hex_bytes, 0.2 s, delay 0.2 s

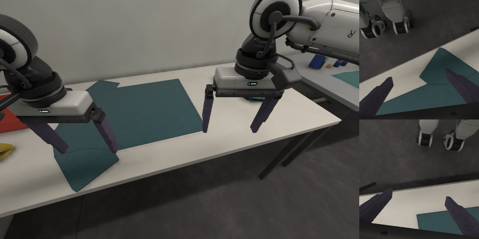R 141 297 266, 0 100 0, -100 0 0, 128. L -245 322 216, 0 100 0, -100 0 0, 128. Base. Head 0 45. Camera 1306, 0 71 71, 100 0 0

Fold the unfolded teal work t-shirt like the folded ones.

80080080080080080000080080080080080080000080080092C800800
